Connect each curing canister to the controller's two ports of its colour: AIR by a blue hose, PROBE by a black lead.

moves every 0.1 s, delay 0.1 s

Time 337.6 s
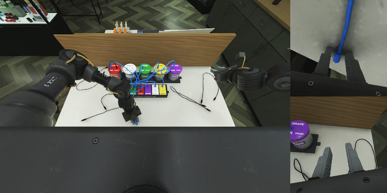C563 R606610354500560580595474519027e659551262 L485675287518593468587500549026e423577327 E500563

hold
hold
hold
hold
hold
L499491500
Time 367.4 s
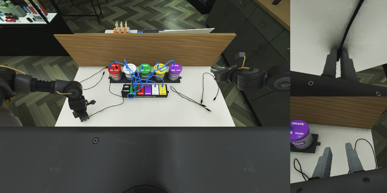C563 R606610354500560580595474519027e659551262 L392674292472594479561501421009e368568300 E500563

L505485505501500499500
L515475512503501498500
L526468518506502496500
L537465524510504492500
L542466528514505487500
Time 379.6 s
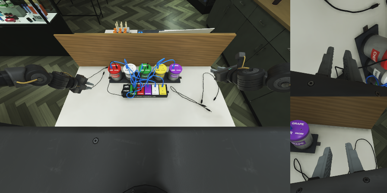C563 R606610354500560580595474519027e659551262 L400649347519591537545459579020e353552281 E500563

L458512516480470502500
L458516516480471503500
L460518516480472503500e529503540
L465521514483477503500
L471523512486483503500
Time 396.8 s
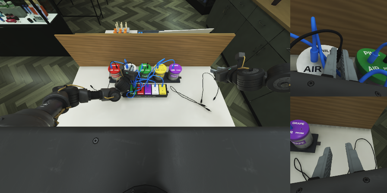C563 R606610354500560580595474519027e659551263 L476640388520520596598501479009e403607304 E500563

hold
hold
hold
L500501504
L500500504
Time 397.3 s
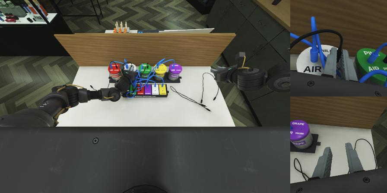C563 R606610354500560580595474519027e659551263 L476640388520520596598500479009e403606304 E500563

hold
hold
hold
L500501501500500500500
hold
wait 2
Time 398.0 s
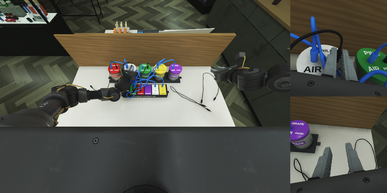C563 R606610354500560580595474519027e659551262 L476640388520521596598501479009e403606304 E500563

L500500500
hold
hold
hold
L500500500500500500516
hold
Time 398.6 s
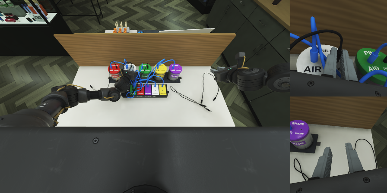C563 R606610354500560580595474519027e659551262 L476640388520521596598501479009e403606304 E500563

hold
hold
hold
hold
L498498498
L496494494501500500500
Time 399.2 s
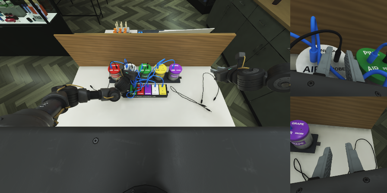C563 R606610354500560580595474519027e659551262 L476640388520521596598501479025e403606304 E500563

L495490485
L494487476
L493484470
L493481467
L493481465
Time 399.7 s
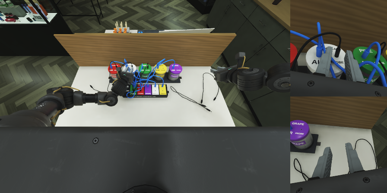C563 R606610354500560580595474519027e659551262 L473633376520520596598501479025e397607300 E500563

L493481465
L493482468e495515481
L494485472e497520475
L496489479e499519476
L497492486e500513483
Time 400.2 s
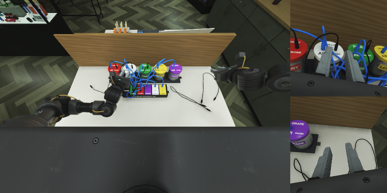C563 R606610354500560580595474519027e659551262 L470625360520521596598501479025e394614290 E500563

L498496494e501507491
hold
L500500500
hold
hold
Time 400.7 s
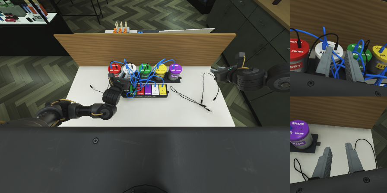C563 R606610354500560580595474519027e659551262 L469624359520520596598501479025e394616288 E500563

hold
L498498497500499497500
L495497493499498492500e496506488
L490497489497497483500e490509477
L486499487495496476500e484509470
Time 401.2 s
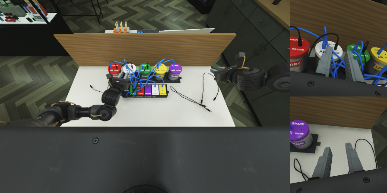C563 R606610354500560580595475519027e659551262 L467623356520520596598489482025e392618283 E500563

L483501487494497473500e478501475
L482503488494498471500e472491482
L482506490494498472500e471485488
L482507491494499472500
L482508493494499474500
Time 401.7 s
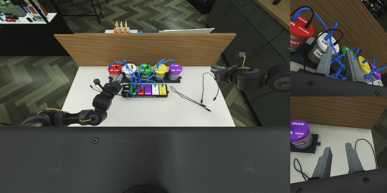C563 R606610354500560580595474519027e659551262 L459625350526518595581443489025e380614274 E500563

L481509493493499474500
L480510493492498473500
L479510494491498473500
L479511495490497473500
L479512496489496473500e481481494
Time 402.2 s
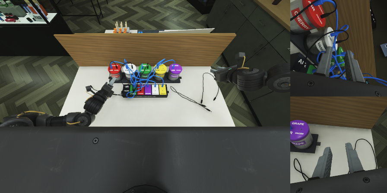C563 R606610354500560580595474519027e659551262 L448630347531518593546411502025e368605267 E500563

L478513497487495473500e483482495
L477513498487495473500
L477515498486493474500
L476515498485492474500
L476514499484490474500
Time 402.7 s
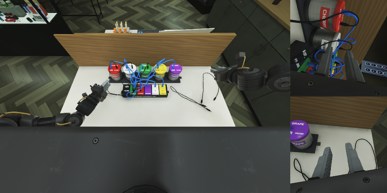C563 R606610354500560580595474519027e659551262 L437637346531525592500403526025e360597264 E500563

L476514500484489474500
L477515501484487474500
L477515502484486475500
L477515502483485476500
L477513503484484478500
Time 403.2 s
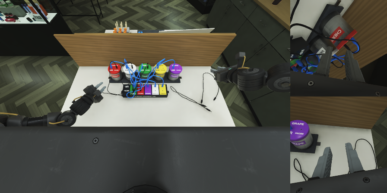C563 R606610354500560580595474519027e659551262 L425644346524538589452425545025e356590261 E500563

L478513503484482479500e495488503
L479512503485481480500e495487505
L481511504486482482500
L482511504486482483500
L483510504487481484500
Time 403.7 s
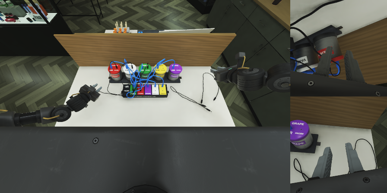C563 R606610354500560580595474519027e659551262 L414651348512554583417459539025e354585263 E500563

L483510504487481486500
L484509504488481487500
L485508504489482488500
L487508504490482489500
L487507505490482490500
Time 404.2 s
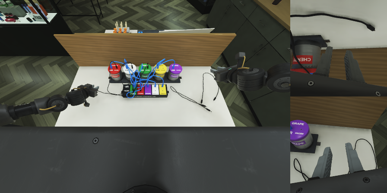C563 R606610354500560580595474519027e659551262 L406655350500568573402485514025e353581267 E500563

L488507504490482491500
L487507505491482491500
L488507505491482492500
L488507505490481492500
L487507506489479492500
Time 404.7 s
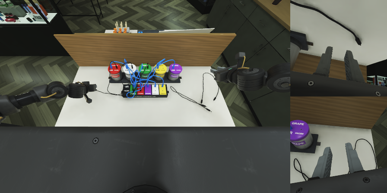C563 R606610354500560580595474519027e659551262 L400659353490580560401500483025e356581274 E500563

L486508507489477492500e515501528
L484508507488475493500
L483509508488473494500
L484510510488473495500
L486510509489476497500
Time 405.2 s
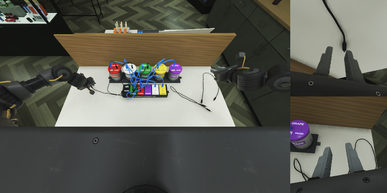C563 R606610354500560580595474519027e659551262 L392663357480591536418504442025e365582289 E500563

L490509507492483498500
L494508504495490499500
L497505502
hold
hold
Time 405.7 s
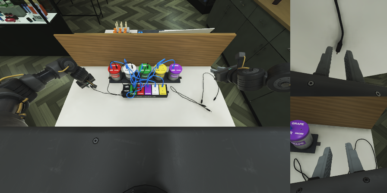C563 R606610354500560580595474519027e659551262 L389666359476594525429501429025e371584295 E500563

hold
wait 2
L499505500500500501500
L498510500
L497514501500501501500
L496515503
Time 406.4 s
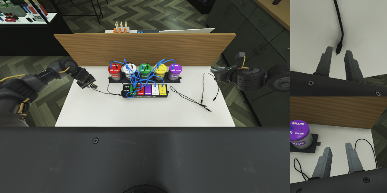C563 R606610354500560580595474519027e659551262 L389669359475594525429500429025e371585295 E500563

L496513503
L497510502
L499506501
L500504501
hold
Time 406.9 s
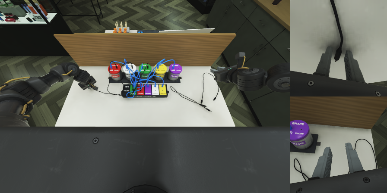C563 R606610354500560580595474519027e659551262 L387674361475594525429500430025e372587295 E500563

L500500500
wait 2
L500500500500500500475
hold
L500500500
hold
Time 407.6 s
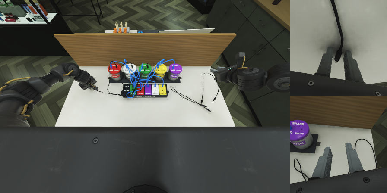C563 R606610354500560580595474519027e659551262 L387674361475594525429500430010e372588295 E500563

hold
hold
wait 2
L502491499
L505483498501501500500
L513476496503507500500
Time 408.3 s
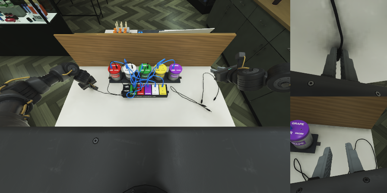C563 R606610354500560580595474519027e659551262 L388671360475593526428500430009e372586294 E500563

L521475492505515501500
L526477491506525503500e482488486
L527482490506532505500
L528487491506536506500
L527490492506536507500
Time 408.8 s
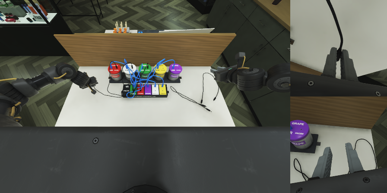C563 R606610354500560580595474519027e659551262 L400661356485589544405500468009e364582287 E500563

L526491493506535508500
L525492493506535509500
L524492494506534509500
L525493493507533509500e492496488
L525493493507533510500e493496491
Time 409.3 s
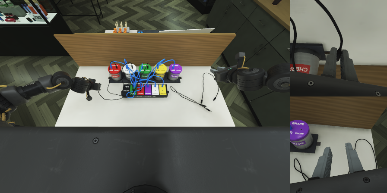C563 R606610354500560580595474519027e659551262 L413657353503583556405485527009e359580280 E500563

L525494494508532511500e495498492
L525494494509532512500
L527494493510532512500
L528494493510532512500
L529494493511532513500
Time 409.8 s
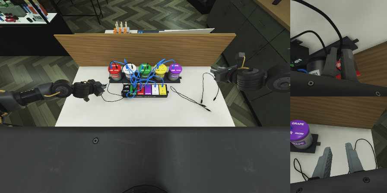C563 R606610354500560580595474519027e659551262 L427654350520576562438460568009e357581277 E500563

L530494493512532514500
L531494493513531514500
R500500500 L532494493514530514500
L532494493516529514500
L533494493517528514500e507510505
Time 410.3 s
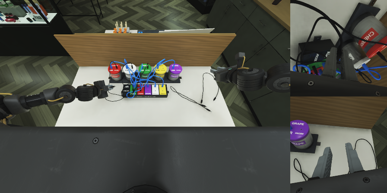C563 R606610354500560580595474519027e659551262 L443651346536568564492434575009e359585277 E500563

L533495493517526515500
L534494493518525515500
L535495493518523515500
L534496494519521515500
L534496494519519515500
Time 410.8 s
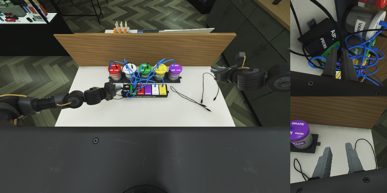C563 R606610354500560580595474519027e659551262 L460648343547559566539419545009e365592280 E500563

L533496494519517514500
L532496494518515514500
L532497495518513514500
L531497496518511514500e525526502
L530498496517510514500
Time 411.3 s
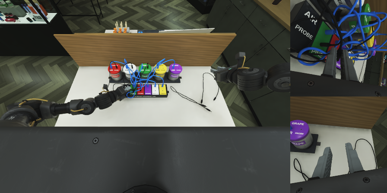C563 R606610354500560580595474519027e659551262 L477646341551550570565425506009e376605282 E500563

L530498497517508514500
L530499497516507514500
L529499498515506514500
L529499498515505514500
L530500498515504515500
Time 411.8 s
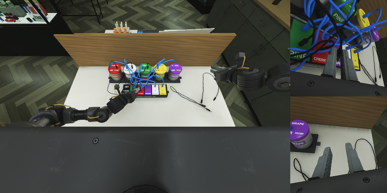C563 R606610354500560580595474519027e659551262 L492646340549542576581445479009e393619281 E500563

L532502499515503517500e548526496
L534503501515503518500e551522498
L538505505516504520500e555519500
L541508508516504521500e557515502
L539511513513504519500
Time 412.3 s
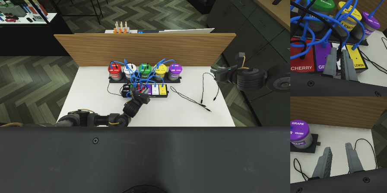C563 R606610354500560580595474519027e659551262 L510648341541536584591481464009e419630280 E500563

L534514517509504516500
L523513517505503511500
L513511513502502505500
L504505507
L500502502
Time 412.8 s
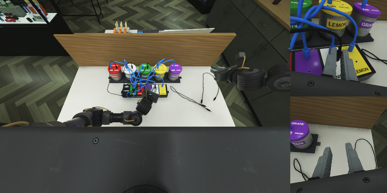C563 R606610354500560580595474519027e659551262 L521654348539534586591500459009e431630284 E500563

hold
hold
hold
L501501499500500501500
hold
L502501498500501501500
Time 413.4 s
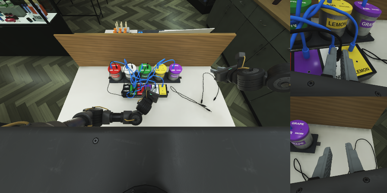C563 R606610354500560580595474519027e659551262 L521654348539535585591501459009e431630284 E500563

L502502498
L501504499
L501506500
L500506500
L500506500
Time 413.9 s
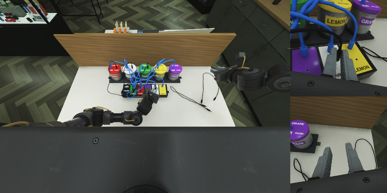C563 R606610354500560580595474519027e659551262 L522656348539535585591501458009e431630283 E500563

L500507499
L500506499
L500506500
L501504500499500501500
hold
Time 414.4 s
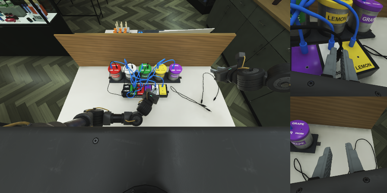C563 R606610354500560580595474519027e659551262 L522658348539535585591501458009e432630283 E500563

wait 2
L500502500
L500504500
L500506500
L500507500498500501500
L500508500
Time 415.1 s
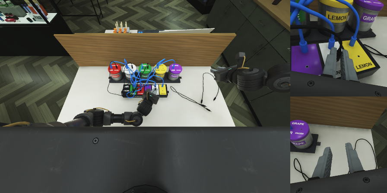C563 R606610354500560580595474519027e659551263 L522659348539534586591501458009e432631283 E500563

L500509500
L500510500
L500511500
L500511500497500501500
L500511500
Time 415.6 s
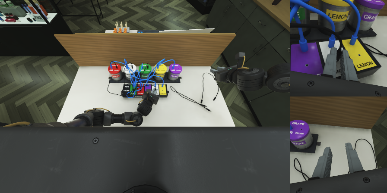C563 R606610354500560580595474519027e659551263 L522660348539535586591501458009e432631283 E500563

L500513500
L500514500497501502500
L500516500
L500518500
L500520500495500503500
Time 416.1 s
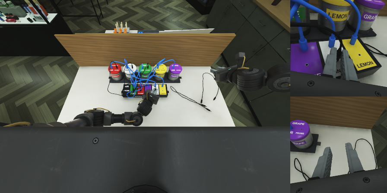C563 R606610354500560580595474519027e659551263 L522660349539534586591501458009e432631283 E500563

L500521500
L501502503500500500500
hold
hold
hold
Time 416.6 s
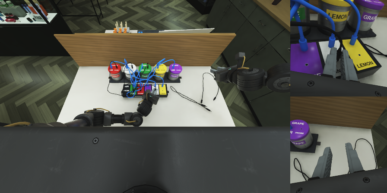C563 R606610354500560580595474519027e659551262 L521660348539534586591501458009e432631282 E500563

hold
hold
L501500503
L501498503
L501498502500500500500
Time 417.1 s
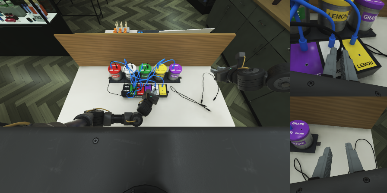C563 R606610354500560580595474519027e659551262 L522660348539534586591501458009e432631282 E500563

hold
hold
L500500500500500500500
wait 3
L500500500500500500515
hold
hold
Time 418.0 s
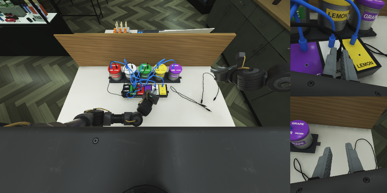C563 R606610354500560580595474519027e659551262 L522660348539535585591501458010e432631282 E500563

hold
hold
hold
R500507498497499500492 L497494495501500499500
R501516494494498499500 L492487489500500498500
R503527486487494495500 L483479482497499493500
